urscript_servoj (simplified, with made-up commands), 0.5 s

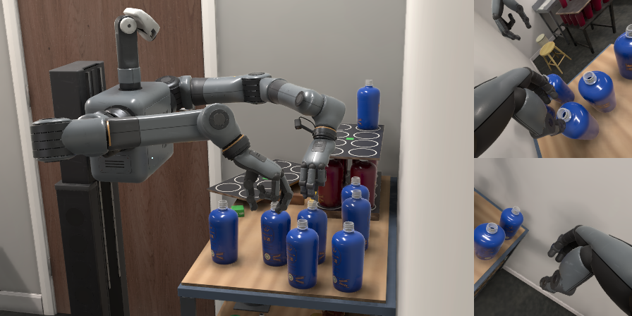R joints -31 101 38 120 85 -58 33, 519 -409 282, 0 0 -100, 100 0 0, 40, tips 17 18 124, 26 75 125, 6 75 124, -13 40 67. L joints 91 28 -72 70 119 -65 -46, 589 -115 215, 0 0 -100, 18 98 0, 40, tips 17 -18 123, 26 -74 124, 6 -75 124, -13 -40 66. Torso joints 608. Base. Camera 760 -1728 803, -22 93 -29, 98 22 -3
right: servoj([-0.5493, 1.7605, 0.6633, 2.0962, 1.4760, -1.0130, 0.5725])
right: rq_move(148)
right: set_thumb([0.017, 0.018, 0.124])
right: set_index([0.026, 0.075, 0.125])
right: set_middle([0.006, 0.075, 0.124])
right: set_ring([-0.013, 0.040, 0.067])
left: servoj([1.5804, 0.4864, -1.2570, 1.2214, 2.0707, -1.1317, -0.7981])
left: rq_move(149)
left: set_thumb([0.017, -0.018, 0.123])
left: set_index([0.026, -0.074, 0.124])
left: set_middle([0.006, -0.075, 0.124])
left: set_ring([-0.013, -0.040, 0.066])
set_torso([0.608])
set_base([0.000, 0.000, 0.0000])

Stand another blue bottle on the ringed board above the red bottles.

right: servoj([-0.5493, 1.7598, 0.6640, 2.0971, 1.4752, -1.0142, 0.5728])
right: set_middle([0.006, 0.076, 0.125])
left: servoj([1.5256, 0.4654, -1.2723, 1.2174, 2.0347, -1.0934, -0.8198])
left: rq_move(177)
left: set_thumb([0.017, -0.023, 0.123])
left: set_index([0.026, -0.070, 0.124])
left: set_middle([0.006, -0.069, 0.124])
set_base([0.000, 0.000, -0.0004])
